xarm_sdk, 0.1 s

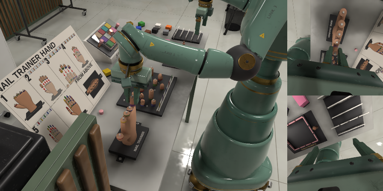R 366 -189 107, 0 0 -100, 0 -100 0, 110. L 351 538 171, 0 0 -100, 99 17 0, 17. Base. Camera 46 1017 693, 36 -65 -67, -87 -49 1
right.set_servo_cartesian([365.5, -189.2, 106.9, -180.0, 0.0, 0.0])
right.set_gripper_position(850)
left.set_servo_cartesian([351.4, 538.4, 171.5, -179.8, 0.1, 99.9])
left.set_gripper_position(129)
base.move(0.0, 0.0, 0.0)

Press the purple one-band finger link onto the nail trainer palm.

right.set_servo_cartesian([365.8, -188.8, 106.8, -180.0, 0.0, 0.0])
left.set_servo_cartesian([350.9, 538.1, 168.1, -179.4, 0.4, 99.8])
left.set_gripper_position(0)
base.move(0.0, -0.1, 0.0)
